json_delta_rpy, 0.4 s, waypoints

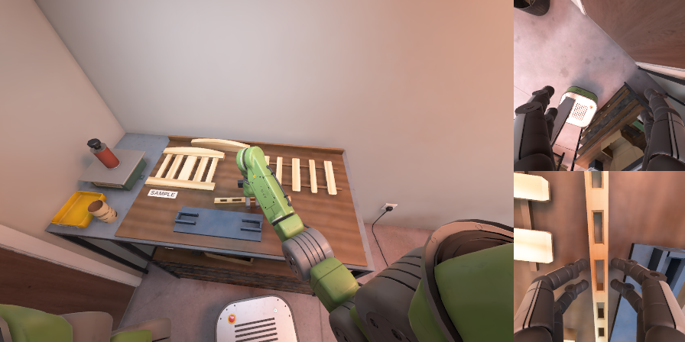R 508 -56 50, 1 -1 -100, -99 12 -1, 33, tips 18 -24 146, 18 25 146, -18 25 146, -18 -25 146. L 26 646 160, 0 0 -100, 92 39 -1, 126, tips 18 74 147, 18 -74 147, -18 -74 147, -18 74 147. Base. Camera 107 -9 748, 62 -10 -78, -15 -99 0

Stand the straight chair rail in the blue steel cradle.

{"right": {"position": {"x": -0.2, "y": 0.3, "z": -3.3}, "rotation": {"roll": 0.1, "pitch": -0.1, "yaw": -0.1}, "grip": 0.15, "thumb": {"thumb_x": 0.0, "thumb_y": 6.7, "thumb_z": 0.0}, "index": {"index_x": 0.0, "index_y": -8.0, "index_z": 0.0}, "middle": {"middle_x": 0.0, "middle_y": -6.3, "middle_z": 0.0}, "ring": {"ring_x": 0.0, "ring_y": 6.6, "ring_z": 0.0}}, "left": {"position": {"x": -0.2, "y": -0.2, "z": 0.1}}}
